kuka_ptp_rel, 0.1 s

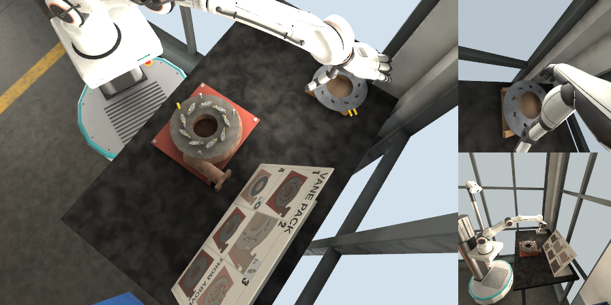R joints -36 58 39 9 66 -68, 666 569 54, 1 0 -100, 24 97 0, 136, tips 21 -42 157, 30 176 158, 6 176 158, -17 177 153, -41 171 127. Torso joints 437. Base. Camera 917 5 881, -27 17 -95, 54 84 0

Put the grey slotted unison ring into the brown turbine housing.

PTP_REL {A1 0.01, A2 -0.28, A3 1.21, A4 0.62, A5 -0.99, A6 -0.22}
SET_thumb({thumb_x 0.1, thumb_y 4.2, thumb_z 2.1})
SET_index({index_x 0.0, index_y -3.4, index_z 2.5})
SET_middle({middle_x 0.0, middle_y -2.5, middle_z 1.5})
